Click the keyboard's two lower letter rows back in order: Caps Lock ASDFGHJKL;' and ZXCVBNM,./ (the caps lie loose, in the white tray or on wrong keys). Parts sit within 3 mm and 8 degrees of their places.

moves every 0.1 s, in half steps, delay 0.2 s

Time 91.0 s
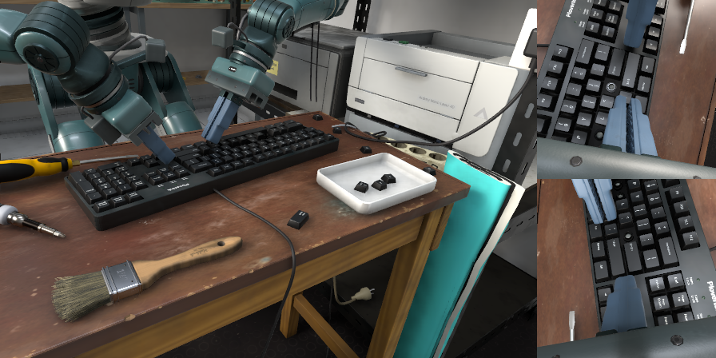C529 R466568379544582537564499423000e367522369 L477564394457583463434500575018e535510480

L492508491
hold
hold
hold
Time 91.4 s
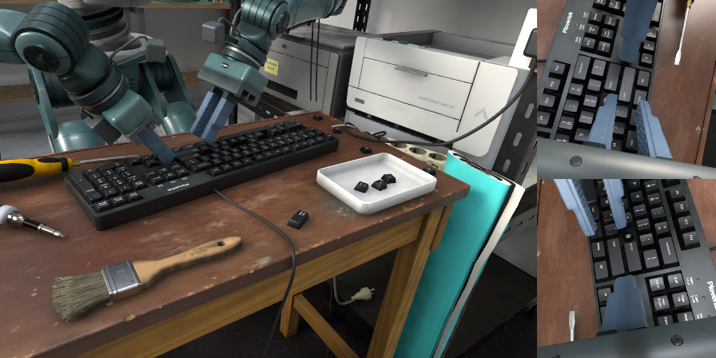C529 R466568379544582537564499423000e367522369 L475564392457582464435499576022e534510478

hold
L502502496
L503502495
hold
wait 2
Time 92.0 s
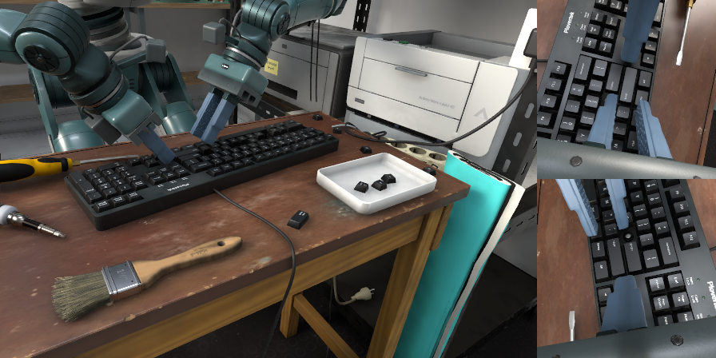C529 R466568379544582537564499423000e367522369 L476564392457582464435499576022e534510478

L502512499
L502522499501502502500
L502524499
L502518499
L502512499
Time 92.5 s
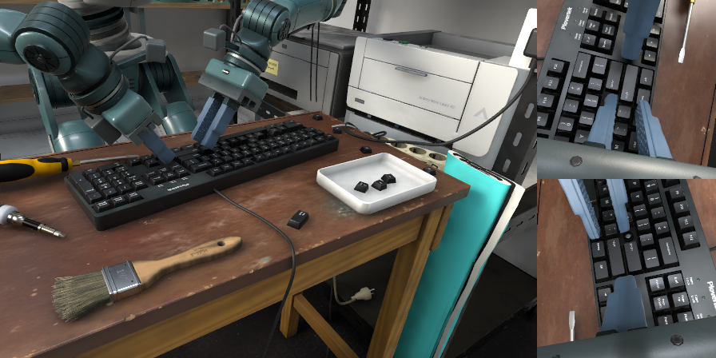C529 R466568379544582537564499423000e367522369 L476567392456582464436499576022e533512478

L502508499
L502506499502500499497
hold
hold
